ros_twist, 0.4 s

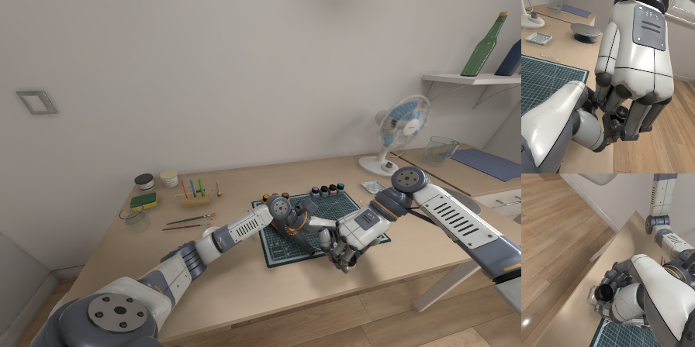R 441 -7 126, 2 1 -100, -80 61 -1, 25, tips 15 27 124, 24 68 125, 6 66 125, -10 43 56, -22 42 51. L 446 2 101, -33 -70 -63, -91 42 1, 17, tips 13 -24 124, 15 -67 126, 6 -45 63, -11 -43 55, -22 -42 50. Camera 114 48 542, 70 45 -56, 54 -84 0

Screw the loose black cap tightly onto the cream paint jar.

right_twist: {linear: {x: 0.000, y: 0.000, z: 0.000}, angular: {x: 0.00, y: 0.00, z: 0.00}}
right_gripper: {position: 0.010}
right_thumb: {thumb_x: 0.000, thumb_y: 0.000, thumb_z: 0.000}
right_index: {index_x: 0.000, index_y: 0.000, index_z: 0.000}
right_middle: {middle_x: 0.000, middle_y: 0.000, middle_z: 0.000}
right_ring: {ring_x: 0.000, ring_y: 0.000, ring_z: 0.000}
right_little: {little_x: 0.000, little_y: 0.000, little_z: 0.000}
left_twist: {linear: {x: 0.000, y: 0.000, z: 0.000}, angular: {x: 0.00, y: 0.00, z: 0.00}}
left_gripper: {position: 0.002}
left_thumb: {thumb_x: 0.000, thumb_y: 0.000, thumb_z: 0.000}
left_index: {index_x: 0.000, index_y: 0.000, index_z: 0.000}
left_middle: {middle_x: 0.000, middle_y: 0.000, middle_z: 0.000}
left_ring: {ring_x: 0.000, ring_y: 0.000, ring_z: 0.000}
left_little: {little_x: 0.000, little_y: 0.000, little_z: 0.000}
